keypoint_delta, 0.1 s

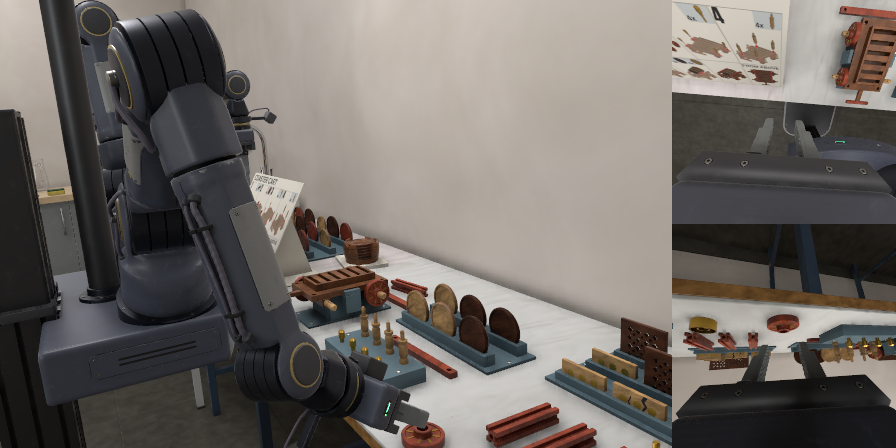R 56 378 639, 59 59 55, -68 0 73, 42. L -238 147 1338, 0 100 0, 42 0 -91, 30. Base. Camera 440, -2 20 98, 100 8 0

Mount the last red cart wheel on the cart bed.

R500500500 L500500500 B500500500
